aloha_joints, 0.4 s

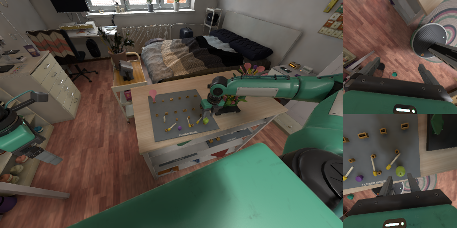R joints 96 76 -111 123 83 -76 56, 455 -376 931, 0 -1 -100, -14 -99 1, 43. L joints 99 66 -81 133 -77 100 -168, 411 285 1103, -1 1 -100, -83 -55 0, 110. Torso joints 659. Base. Camera 136 -19 1449, 60 -24 -76, -36 -93 1
[1.720, 1.151, -1.421, 2.323, -1.336, 1.745, -2.930, 1.00, 1.680, 1.324, -1.932, 2.143, 1.443, -1.334, 0.975, 0.39, 0.659, 0.000, 0.000, 0.000]

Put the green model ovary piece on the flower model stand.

[1.720, 1.151, -1.421, 2.323, -1.336, 1.745, -2.930, 1.00, 1.628, 1.316, -1.947, 2.118, 1.405, -1.276, 0.969, 0.39, 0.659, 0.000, 0.000, 0.000]
